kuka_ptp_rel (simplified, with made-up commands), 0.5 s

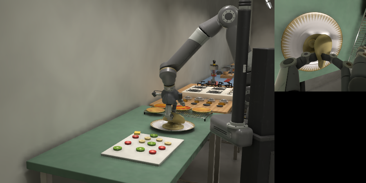R joints -42 13 12 126 -46 56 103, 380 271 70, 26 -23 -94, 71 -62 34, 4, tips 0 -16 157, 30 119 162, 0 11 160, -30 120 161. Torso joints 665. Base. Camera -1219 970 510, 94 -29 -17, -29 -96 1

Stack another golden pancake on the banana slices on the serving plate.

PTP_REL {A1 -3.37, A2 3.52, A3 0.87, A4 0.27, A5 -1.57, A6 -1.82, A7 7.25}
GRIP(7.3)
SET_thumb({thumb_x 0.0, thumb_y -3.3, thumb_z 1.6})
SET_index({index_x 0.0, index_y 2.1, index_z -1.3})
SET_middle({middle_x 0.0, middle_y 4.2, middle_z 0.5})
SET_ring({ring_x 0.0, ring_y 3.3, ring_z -3.4})
